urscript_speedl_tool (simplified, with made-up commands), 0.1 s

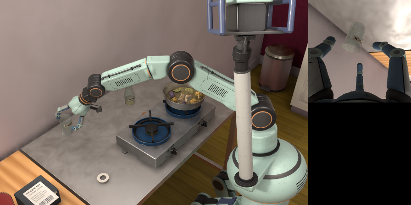R -390 1029 1198, -59 80 11, -26 -5 -97, 91, tips 0 -71 146, 38 22 147, -39 23 147. Base. Camera 1137, -1 62 79, 100 1 0

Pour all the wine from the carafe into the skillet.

speedl(in_tool([0.020, -0.059, -0.205, 0.06, -0.20, 0.16]), a=5)
rq_move(91)
set_thumb([0.000, 0.000, 0.000])
set_index([0.000, 0.000, 0.000])
set_middle([0.000, 0.000, 0.000])
set_base([0.000, 0.000, 0.00])
